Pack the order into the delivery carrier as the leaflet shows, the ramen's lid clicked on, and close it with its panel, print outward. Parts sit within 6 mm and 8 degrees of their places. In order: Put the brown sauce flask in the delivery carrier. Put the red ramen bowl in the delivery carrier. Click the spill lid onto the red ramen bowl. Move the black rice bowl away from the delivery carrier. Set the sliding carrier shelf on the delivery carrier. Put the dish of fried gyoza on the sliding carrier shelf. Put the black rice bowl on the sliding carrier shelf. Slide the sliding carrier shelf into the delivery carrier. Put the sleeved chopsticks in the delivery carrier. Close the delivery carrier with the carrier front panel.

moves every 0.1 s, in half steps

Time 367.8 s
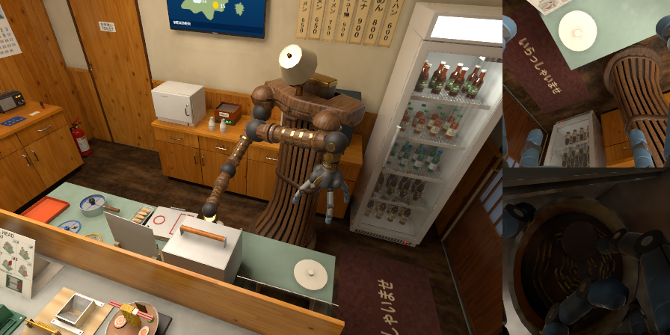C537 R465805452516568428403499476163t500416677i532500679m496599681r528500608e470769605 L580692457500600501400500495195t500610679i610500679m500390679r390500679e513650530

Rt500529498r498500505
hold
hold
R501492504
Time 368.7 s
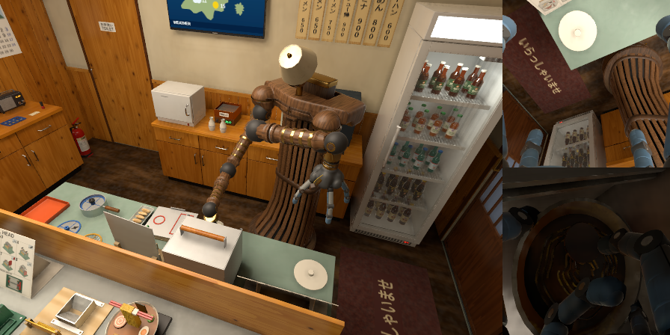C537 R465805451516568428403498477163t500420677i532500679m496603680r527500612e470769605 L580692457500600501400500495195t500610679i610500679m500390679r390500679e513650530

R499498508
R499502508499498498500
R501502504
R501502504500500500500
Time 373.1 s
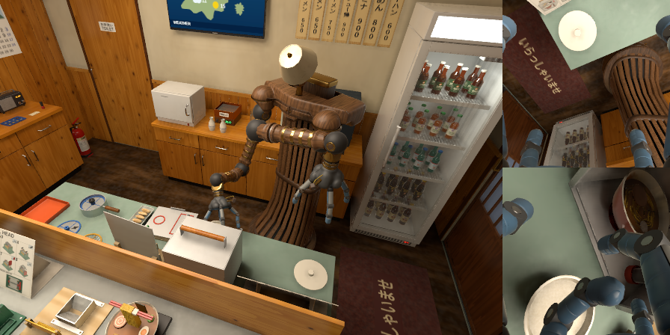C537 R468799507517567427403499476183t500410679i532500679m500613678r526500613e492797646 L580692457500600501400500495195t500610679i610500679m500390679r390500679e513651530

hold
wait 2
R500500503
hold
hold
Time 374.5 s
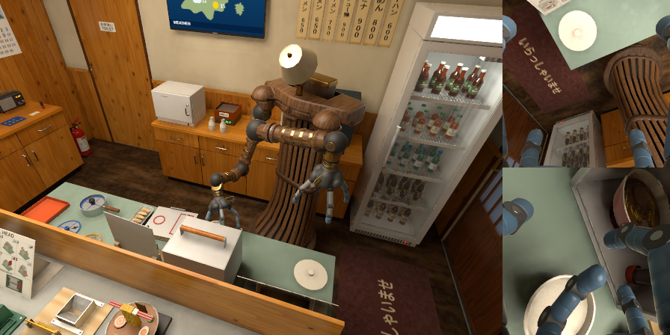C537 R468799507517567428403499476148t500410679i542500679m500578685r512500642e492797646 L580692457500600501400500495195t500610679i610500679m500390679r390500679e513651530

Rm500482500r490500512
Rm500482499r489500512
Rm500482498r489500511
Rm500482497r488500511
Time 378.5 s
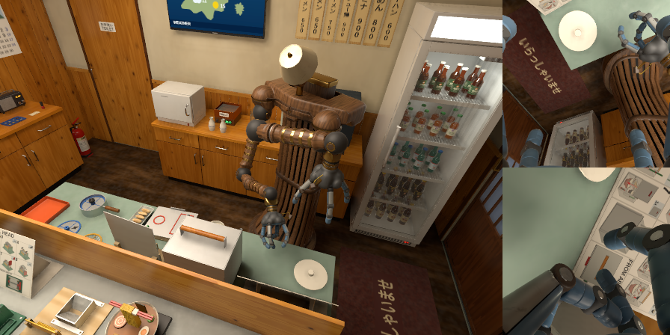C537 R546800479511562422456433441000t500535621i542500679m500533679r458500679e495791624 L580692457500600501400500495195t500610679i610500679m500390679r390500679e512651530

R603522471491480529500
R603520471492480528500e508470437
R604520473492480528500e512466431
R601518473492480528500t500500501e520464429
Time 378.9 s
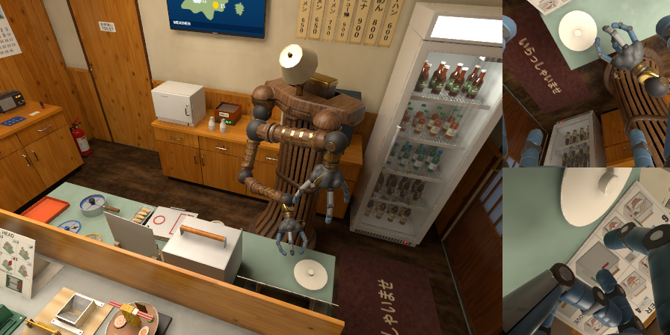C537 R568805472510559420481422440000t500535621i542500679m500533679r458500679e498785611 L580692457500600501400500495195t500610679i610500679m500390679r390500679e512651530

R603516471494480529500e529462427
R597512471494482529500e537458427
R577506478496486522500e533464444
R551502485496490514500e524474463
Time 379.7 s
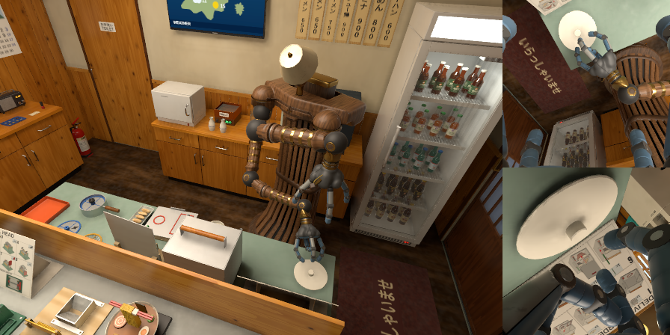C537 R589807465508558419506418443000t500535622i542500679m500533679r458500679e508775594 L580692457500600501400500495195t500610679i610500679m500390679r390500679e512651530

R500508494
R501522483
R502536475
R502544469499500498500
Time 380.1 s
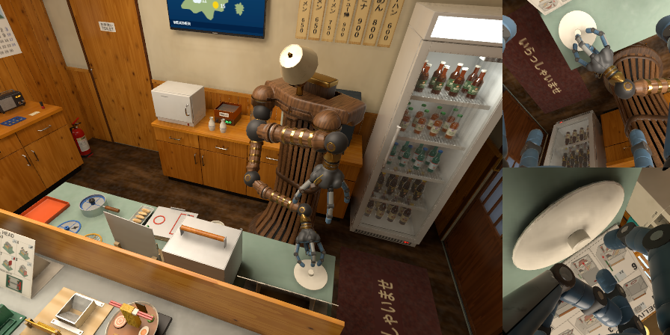C537 R589813461508558419506418443000t500535622i542500679m500533679r458500679e510775592 L580692457500600501400500495195t500610679i610500679m500390679r390500679e512651530

R502540475
R501528483
R501516492
R502508496
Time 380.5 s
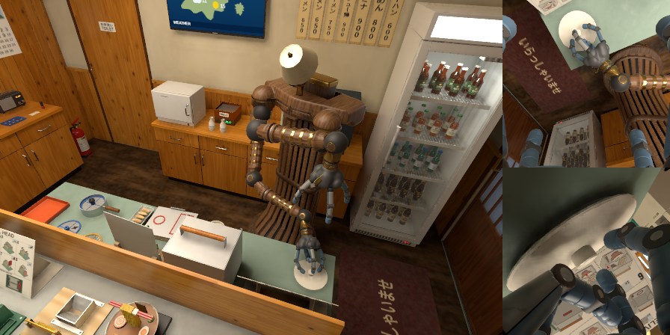C537 R590820457508557419506418443000t500535622i542500679m500533679r458500679e513773590 L580692457500600501400500495195t500610679i610500679m500390679r390500679e512651530

hold
hold
hold
hold
Ri493500501r507500501
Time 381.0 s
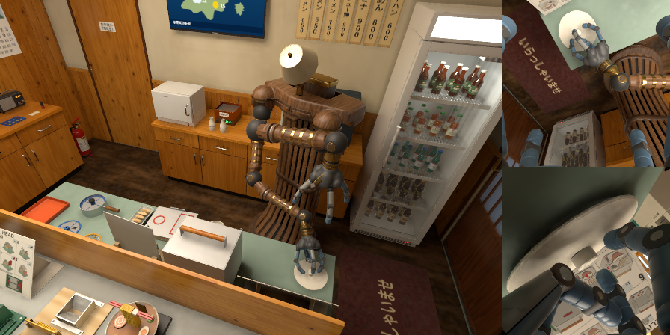C537 R590820456508557418505418443000t500535622i542500679m500533679r458500679e513773590 L580692457500600501400500495195t500610679i610500679m500390679r390500679e512651530

hold
Ri493500501r507500501
Ri493500501r507500501
Ri493500501r507500501
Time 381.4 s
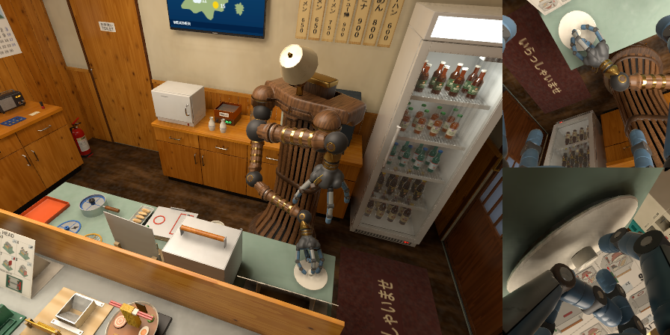C537 R590820456508557418505418443000t500535622i533500681m500533679r467500681e513773590 L580692457500600501400500495195t500610679i610500679m500390679r390500679e512651530

Ri493500500r507500500
Ri493500500r507500500
Ri493500500r507500500
Ri493500500r508500500
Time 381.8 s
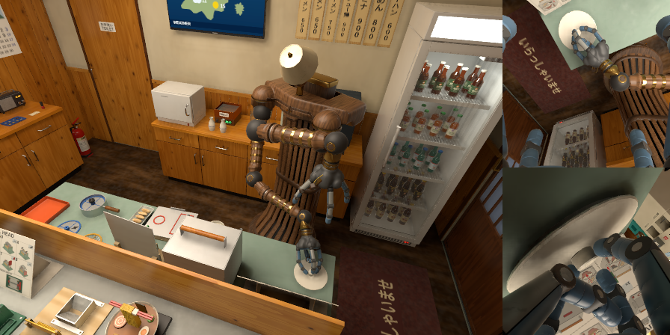C537 R590820456508557418505418443000t500535622i525500681m500533679r475500682e513773590 L580692457500600501400500495195t500610679i610500679m500390679r390500679e512651530

Ri493500500r508500500
Ri492500499r508501499
Ri492500499r508501499
Ri492499499r508501499
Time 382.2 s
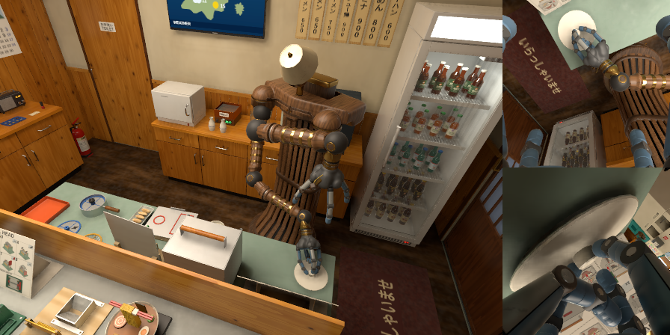C537 R590820456508557418505418443000t500535622i523501684m500533679r477501684e513773590 L580692457500600501400500495195t500610679i610500679m500390679r390500679e512651530

R498494501r509500498
R498486501i491498498r510500497
R500462503i489498496e489488488
R500440503e484484485
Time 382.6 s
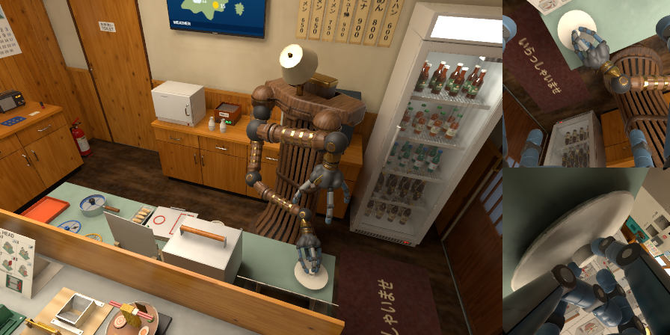C537 R590814456508557418505418443000t500535622i523499685m500533679r477500685e512773589 L580692457500600501400500495195t500610679i610500679m500390679r390500679e512651530

R500444503
R503460503
R501478502
hold
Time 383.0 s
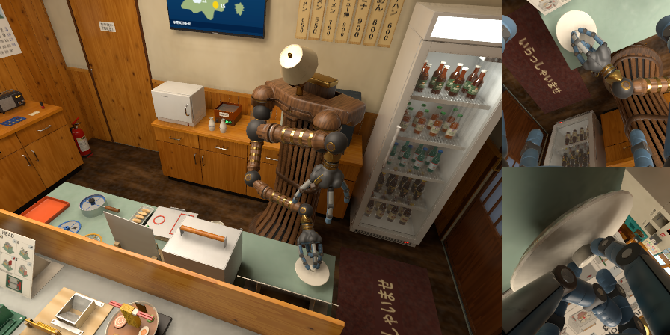C537 R590807456508557419505418443000t500535622i523498685m500533679r477500685e510771588 L580692457500600501400500495195t500610679i610500679m500390679r390500679e512651530

hold
R486496515
R470494529
R446492547e452530545
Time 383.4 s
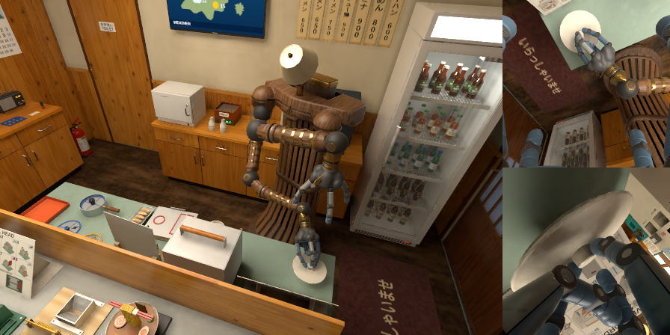C537 R585807460509557419506418443000t500535622i523498685m500533679r477500685e507773591 L580692457500600501400500495195t500610679i610500679m500390679r390500679e512651530

R426490562e441538563
R415486567e441542575
R415484567e448540580
R412484564e454536581
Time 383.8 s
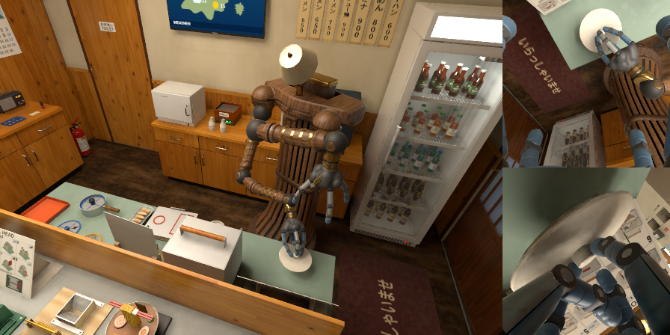C537 R567804474509557418505418443000t500535622i523498685m500533679r477500685e495782607 L580692457500600501400500495195t500610679i610500679m500390679r390500679e512651530

R412484561500502500500e458530579
R413482558e464526577
R413480555500502500500e470522575
R410480552502504499500
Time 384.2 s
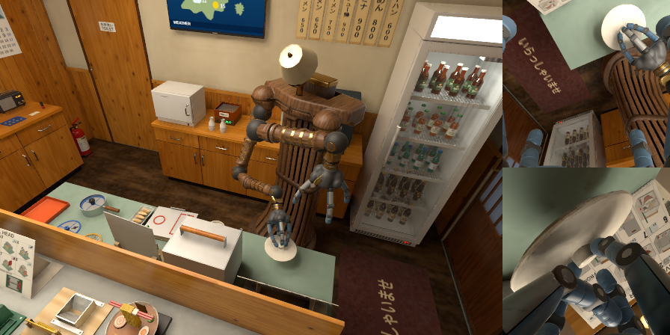C537 R548800486508556418504417444000t500535622i523498685m500533679r477500685e487789625 L580692457500600501400500495195t500610679i610500679m500390679r390500679e513651530

R409480551e506530580
R407480549e548544588
R406480548500504500500e582546585
R402482546e599538570
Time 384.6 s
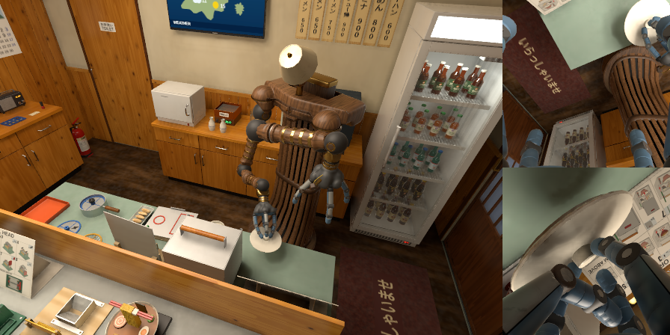C537 R527795496508556418503417444000t500535622i523498685m500533679r477500685e496798644 L580692457500600501400500495195t500610679i610500679m500390679r390500679e513651530

R401484544502504499500e585526551
R399488543502506499500e554514535
R397490540502506499500
R394492540502506499500
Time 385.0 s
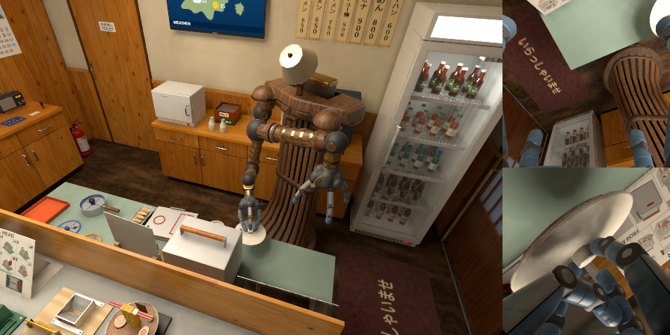C537 R505793505506557418500418443000t500535622i523498685m500533679r477500685e511802654 L580692457500600501400500495195t500610679i610500679m500390679r390500679e513651530

R394494537
R397500534500504497500
R397502531500506497500
R406506514
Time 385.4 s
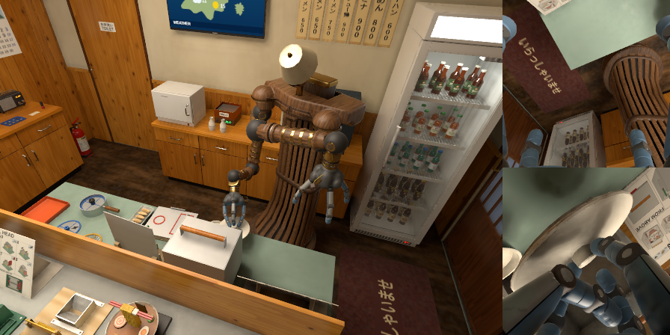C537 R482793511504557418497418443000t500535622i523498685m500533679r477500685e511802656 L580692457500600501400500495195t500610679i610500679m500390679r390500679e512651530

R416508489500504500500e402484503
R440506462e387474493
R464502444500502500500e393468474
R479500431e405464461
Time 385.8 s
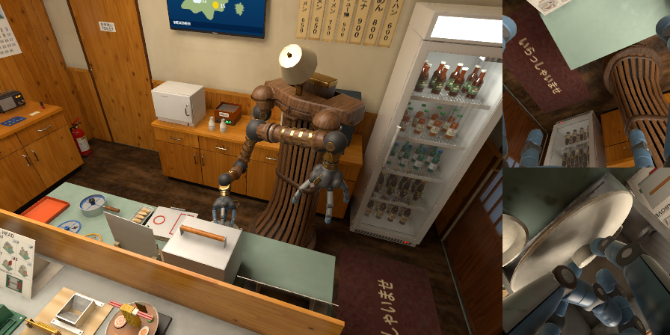C537 R470794501503557418496418443000t500535622i523498685m500533679r477501685e489797654 L579692457500600501400500495195t500610679i610500679m500390679r390500679e512651530

R485500428e419464454
R483498429e434462452
R483498429e444462448
R485498434e454464447
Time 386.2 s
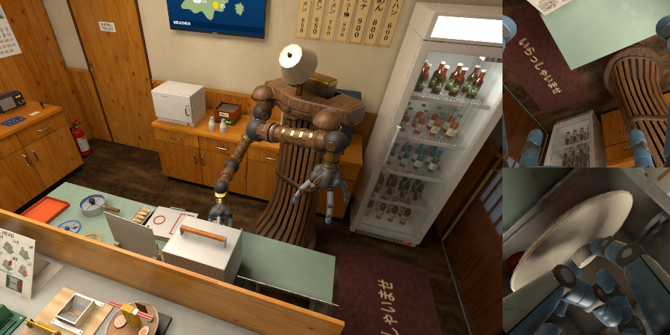C537 R466795485503557418496418442000t500535622i523498685m500533679r477501685e473788643 L580692457500600501400500495195t500610679i610500679m500390679r390500679e512650530

R488500438e462466451
R491500444
R495498449497498500500
R496498453
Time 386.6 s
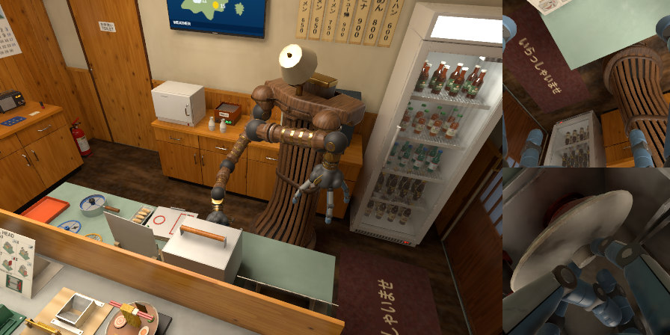C537 R464795472504557418496418443000t500535622i523498685m500533679r477501685e466781632 L580692457500600501400500495195t500610679i610500679m500390679r390500679e512650530

R497500454
R497502454500498500500
R497500454
R497500454498498501500
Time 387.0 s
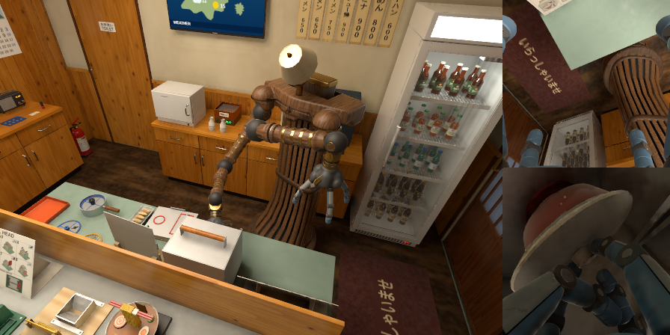C537 R462795461505557418497418443000t500535622i523498685m500533679r477501685e463775623 L580692457500600501400500495195t500610679i610500679m500390679r390500679e512650530

R500502457
R498500467
R500498479
R501498492
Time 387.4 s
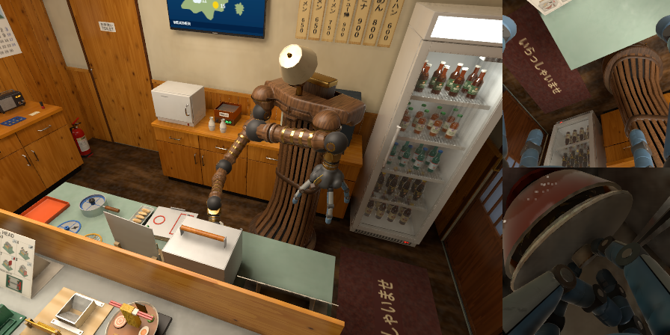C537 R462796454505557418497418443000t500535622i523498685m500533679r477501685e462771616 L580692457500600501400500495195t500610679i610500679m500390679r390500679e512650530

hold
R501498502
R501498502500498500500
hold
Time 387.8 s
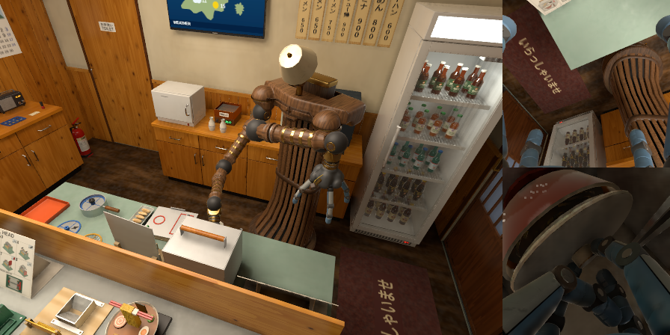C537 R462796454506557418497418443000t500535622i523498685m500533679r477501685e462770616 L580692457500600501400500495195t500610679i610500679m500390679r390500679e513650530

hold
R501500507499500498500
R501502510497500497500
R502506509
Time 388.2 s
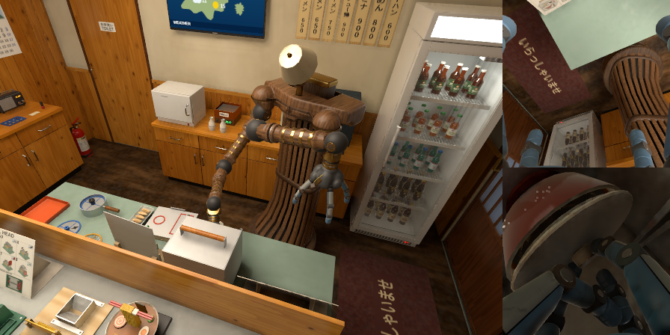C537 R462796455507556417496417444000t500535622i523498685m500533679r477501685e462771617 L580692457500600501400500495195t500610679i610500679m500390679r390500679e513650530

R502508506499500498500
R501508502
R500506503
R498504504
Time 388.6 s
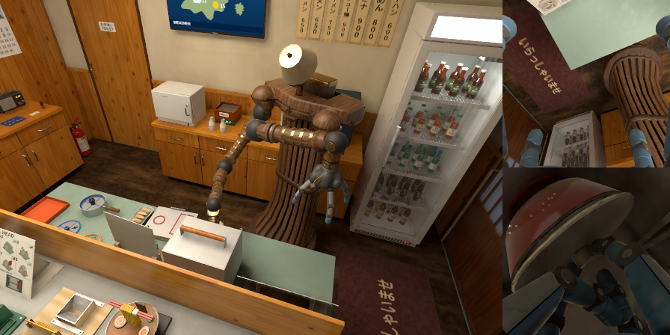C537 R462798455507556417496417444000t500535622i523499685m500533679r477501685e463772617 L580692457500600501400500495195t500610679i610500679m500390679r390500679e513650530

R494502505
R496500501
R499500496
R505498496
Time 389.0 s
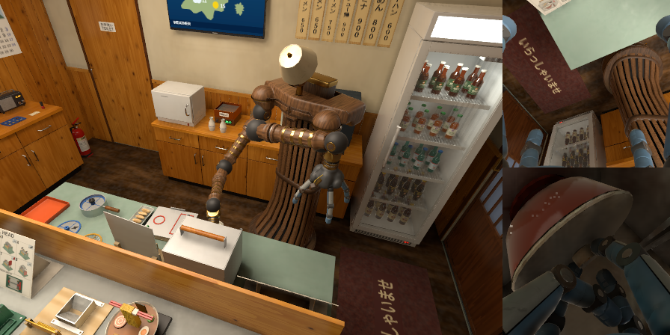C537 R461799454507556417496417444000t500535622i523498685m500533679r477501685e463771617 L580692457500600501400500495195t500610679i610500679m500390679r390500679e513650530

R509496498
R511498504
R511500506
R508500509i491500496
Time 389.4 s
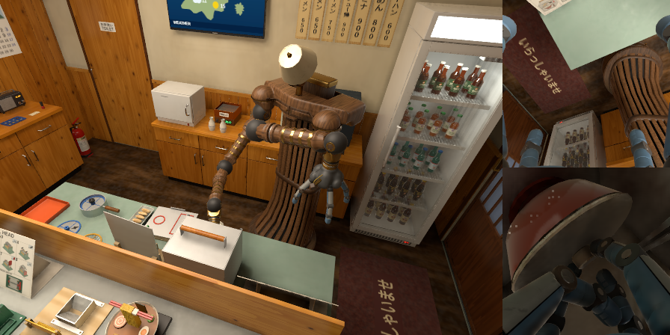C537 R462799455507556417496417444000t500535622i521499684m500533679r475502686e463772617 L579692457500600501400500495195t500610679i610500679m500390679r390500679e512650530

R505498512t500500499i493499497r512499495
R499500511r513498495
R495500510i493498498r513497495
R493500504
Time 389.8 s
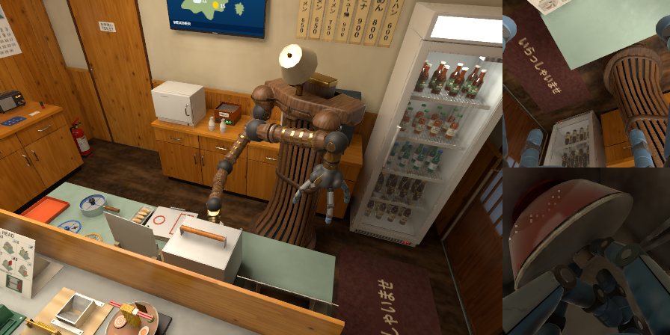C537 R462799456507556417496417444000t500535621i522498685m500533679r477502685e463773618 L580692457500600501400500494195t500610679i610500679m500390679r390500679e513650530

R494500500
R499502498e493490492
R504506499e496494493
R504514502e502500496
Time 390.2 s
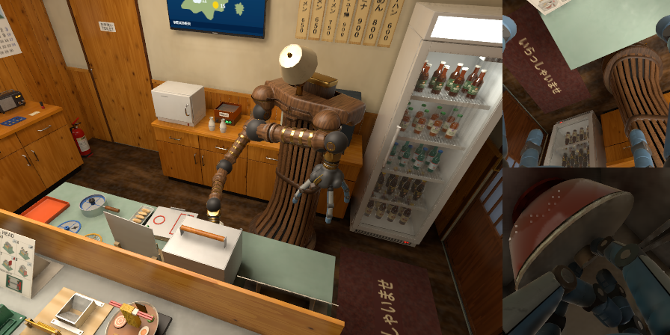C537 R462799456507556417496417444000t500535621i523498685m500533679r478502685e463772618 L580692457500600501400500495195t500610679i610500679m500390679r390500679e513650530

R503522503e504504499
R502528506r510496496e506504500
R502534506i491495496r509493496e506504500
R502540506i491493496r510493496
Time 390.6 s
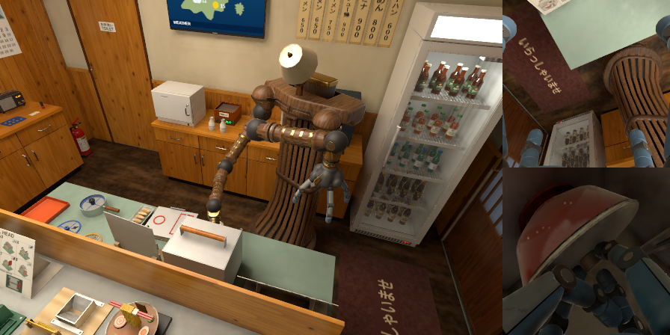C537 R462802457507554416496416446000t500535621i523507685m500533679r478510684e463773619 L580691457500600501400500495195t500610679i610500679m500390679r390500679e512650530

R502544506
R502544506t500499501
R503546503t500496505
R503546503t500493509
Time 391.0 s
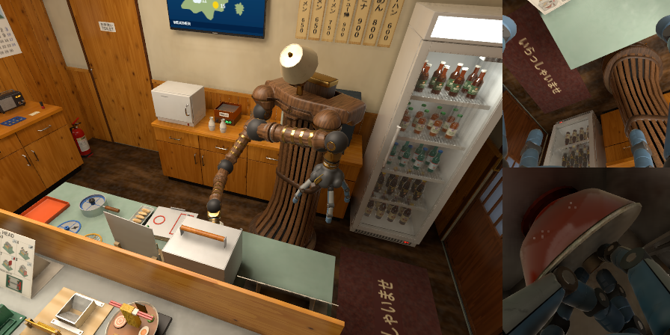C537 R462803457507554416496416446000t500536618i523510685m500533679r479513684e464774620 L580691457500600501400500494195t500610679i610500679m500390679r390500679e512651530

Rt500491510
Rt500492508
Rt500492508
R504544502
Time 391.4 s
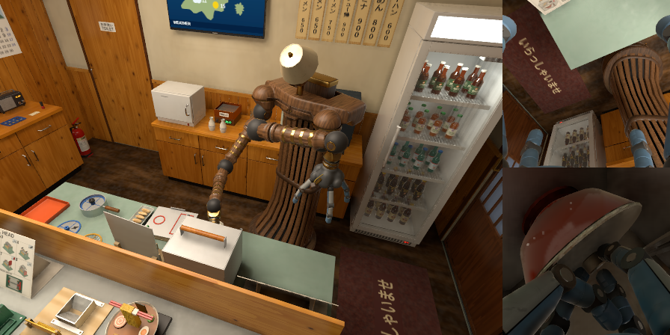C537 R462802457507555417496417444000t500533618i523510685m500533679r479513684e463773619 L580692457500600501400500495195t500610679i610500679m500390679r390500679e512651530

R504540502
R504532499
R505518496
R505504493
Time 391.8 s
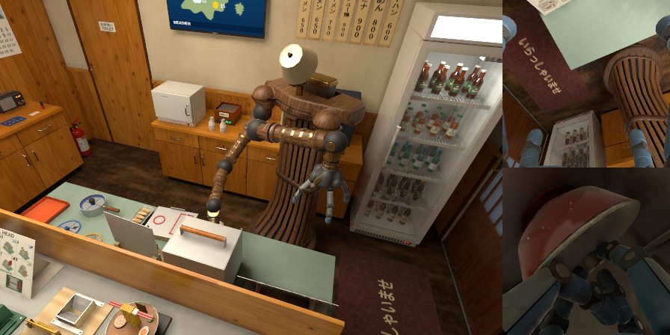C537 R462802457507557418496418443000t500530623i523506685m500533679r479510684e463772618 L579692457500600501400500495195t500610679i610500679m500390679r390500679e512651530

R505492493
R505484493t500509497
R505480496i490496496r510495496
R503480500t500506494i490501496r510500496
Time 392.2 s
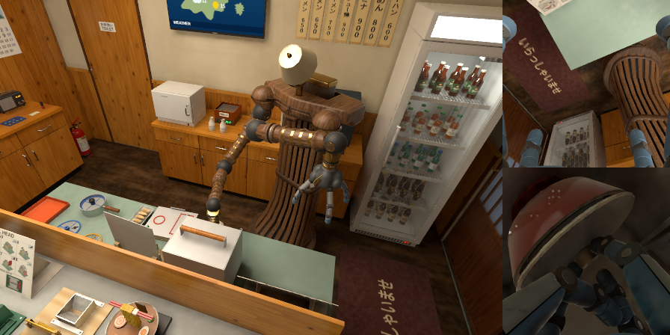C537 R462798455507556417496418444000t500537622i523497685m500533679r479501685e463772617 L579692457500600501400500495195t500610679i610500679m500390679r390500679e512651530

R503484503t500499499i490503496r510503496
R503490503i491503496
R501494502r510500496
hold
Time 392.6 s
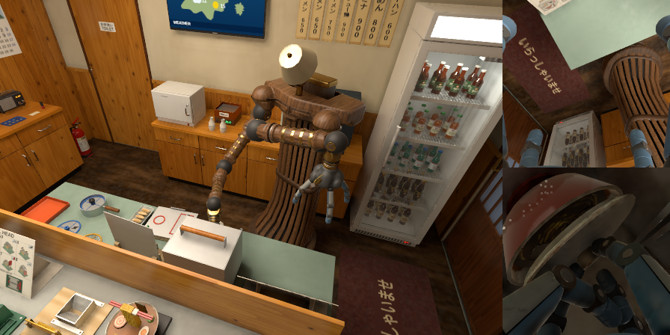C537 R462797455507556417496417444000t500535621i523499685m500533679r479503685e462771617 L580692457500600501400500495195t500610679i610500679m500390679r390500679e513650530

R500498503
hold
hold
R500500503493500501500
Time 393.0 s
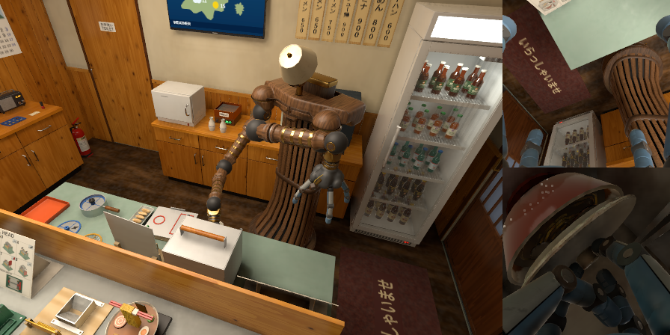C537 R462797455507555417496417444000t500535622i524499685m500533679r479503685e462771617 L580692457500600501400500495195t500610679i610500679m500390679r390500679e513650530

R497502503489500502500
R497506503491500502500
R498506504
R501508504
